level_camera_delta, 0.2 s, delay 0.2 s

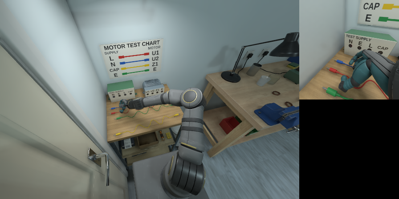R -215 640 497, -62 77 -17, -26 1 97, 25, tips 13 10 92, 14 59 91, 5 37 63. Base. Head -14 48. Camera 693, 0 74 67, 100 0 0

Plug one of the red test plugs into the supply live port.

R482516501501501500491t501508498i500498500m500500500 B500500500
